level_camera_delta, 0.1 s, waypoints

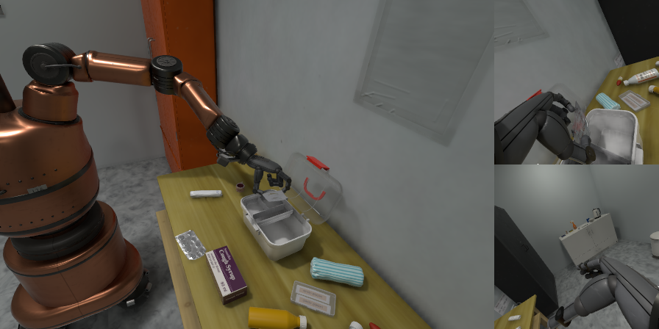R -517 229 287, 93 29 -24, -28 11 -95, 81, tips 13 -10 103, 18 89 104, 3 90 105, -11 90 102. L 85 428 526, 23 90 -37, -95 29 14, 31, tips 12 -10 91, 13 -69 92, 5 -37 57, -8 -35 51. Camera 589, 2 54 84, 100 -3 0

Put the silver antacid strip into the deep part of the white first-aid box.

R500499500 L518500471490498500497t500498500i501502499m500500501r500500500
